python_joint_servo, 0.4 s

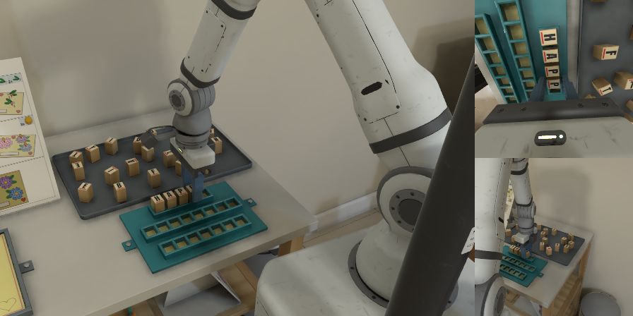R joints -25 34 121 1 25 -70, 462 191 38, -1 0 -100, 100 8 -1, 34. Torso joints 482. Base. Camera -284 480 670, 73 -38 -57, -43 -90 5
arm.servo_j([-0.442, 0.599, 2.109, 0.011, 0.443, -1.223])
arm.gripper.move(0.034)
torso.move(0.482)
base.move(0.000, 0.000, 0.000)

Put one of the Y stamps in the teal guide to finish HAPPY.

arm.servo_j([-0.430, 0.555, 2.088, 0.010, 0.510, -1.226])
